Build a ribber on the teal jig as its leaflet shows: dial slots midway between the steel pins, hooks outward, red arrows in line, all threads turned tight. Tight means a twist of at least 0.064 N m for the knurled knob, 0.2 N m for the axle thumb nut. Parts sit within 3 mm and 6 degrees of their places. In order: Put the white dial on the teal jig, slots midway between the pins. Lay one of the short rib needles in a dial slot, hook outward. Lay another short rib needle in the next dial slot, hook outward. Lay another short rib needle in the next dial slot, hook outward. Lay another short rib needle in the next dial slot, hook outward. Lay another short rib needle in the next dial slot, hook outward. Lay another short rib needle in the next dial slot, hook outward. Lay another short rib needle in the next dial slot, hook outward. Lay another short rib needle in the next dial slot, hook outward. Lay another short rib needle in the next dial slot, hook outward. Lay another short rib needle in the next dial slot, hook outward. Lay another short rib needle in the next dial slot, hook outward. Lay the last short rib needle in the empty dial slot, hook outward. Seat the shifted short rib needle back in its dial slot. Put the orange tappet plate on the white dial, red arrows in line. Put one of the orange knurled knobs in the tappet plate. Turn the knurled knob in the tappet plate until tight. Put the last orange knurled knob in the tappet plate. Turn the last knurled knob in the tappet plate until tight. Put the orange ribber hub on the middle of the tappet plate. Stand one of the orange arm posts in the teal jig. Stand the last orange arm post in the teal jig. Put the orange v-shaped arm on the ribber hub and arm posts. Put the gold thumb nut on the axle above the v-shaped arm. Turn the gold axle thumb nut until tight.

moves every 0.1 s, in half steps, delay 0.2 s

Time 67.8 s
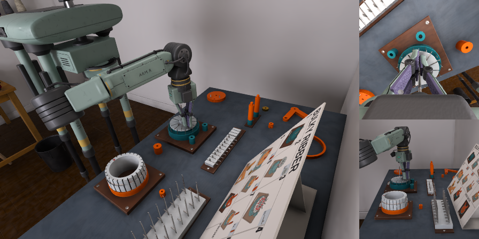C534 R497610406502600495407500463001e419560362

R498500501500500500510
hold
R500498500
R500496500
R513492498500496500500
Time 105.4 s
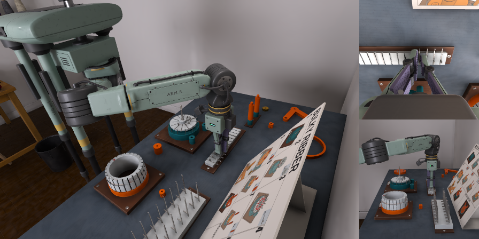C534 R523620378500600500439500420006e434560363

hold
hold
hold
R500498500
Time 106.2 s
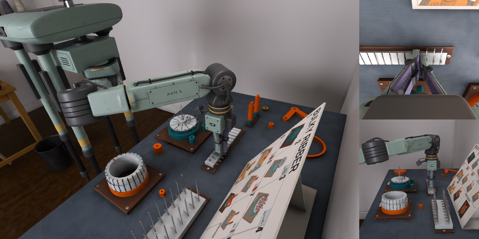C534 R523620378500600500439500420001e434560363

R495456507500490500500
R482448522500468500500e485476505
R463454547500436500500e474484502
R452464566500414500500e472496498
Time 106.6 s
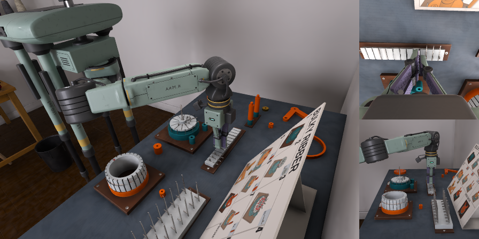C534 R522613380500600500444500417001e432556364

R451470573501406502500e479508494
R461478579501402502500e496512495
R471490587501400502500e516516497
R484500595501400502500e535520499
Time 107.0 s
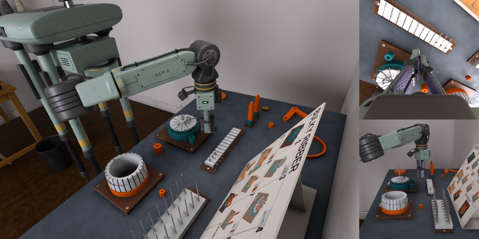C534 R512605393501600500503500400001e428557363

R488502599501400502500e549524501
R483502597501400502500e550524502
R472500589501402502500e542518504
R455500577503402501500e513494505
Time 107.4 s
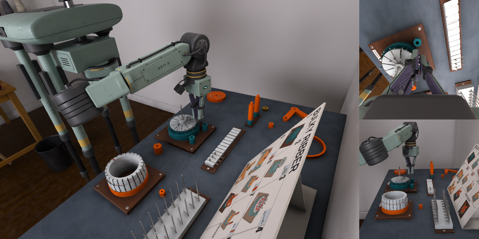C534 R508604413500600500569500427001e436561363

R437500557503402501500e493500499
R428500526504404500500e462508490
R433504486507408501500e427514482
R448510465508426503500e421512485
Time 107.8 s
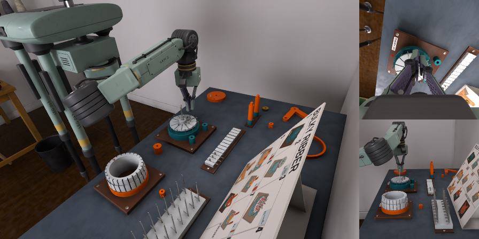C534 R498604428500600500600500491001e435562363

R465520470506452504500e445522487
R488522484504478503500e476520492
R496516493e494514496
Re500504500
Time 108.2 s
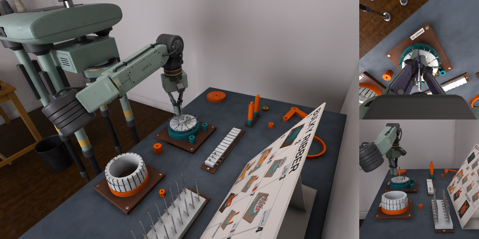C534 R488607423498600504593500536001e424565360

R500502500
hold
hold
hold
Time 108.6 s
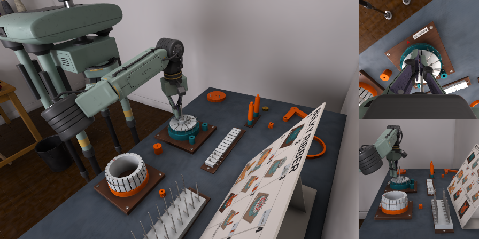C534 R488609422498600505593500537001e424566360

R505500502
R508502503
hold
R503502501
hold
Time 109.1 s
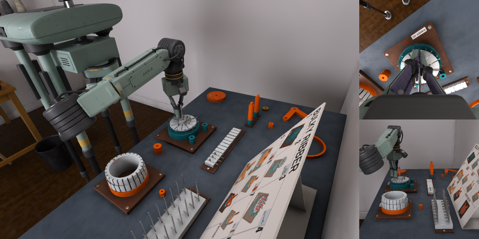C534 R489609422498600505593500537001e425566360

R500500500
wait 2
R500502500
R500504500
R500504500
R500504500
hold
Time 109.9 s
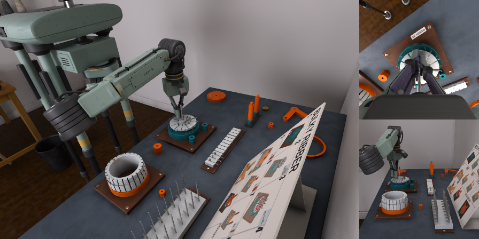C534 R490609423498600505593500537001e425566360

hold
hold
R500500500500500500510
hold
R500498500
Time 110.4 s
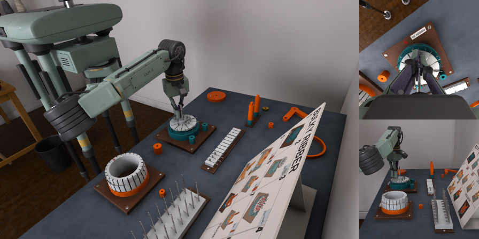C534 R490610423498600505593500537001e425567360

R500494500
R503488505500506500500
R509476514500516500492
R527474523500540500500e523452515
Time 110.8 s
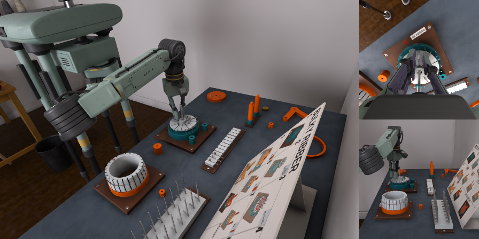C534 R490609423498600505593500536016e425566360

R548484530500570500500e536438523
R564494513500590500500e532438524
R570498479500594500500e520466515
R563500443499600498500e505498502
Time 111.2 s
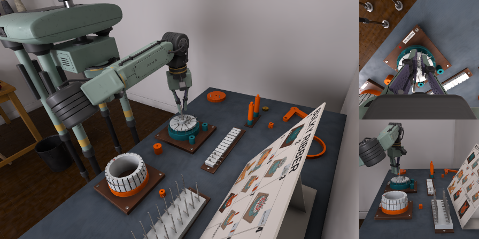C534 R497605427499600505600501501006e432555365

R546502422499600498500e480500496
R532504411499598498500e473512491
R526510407498598501500e476512492
R526518407498598501500
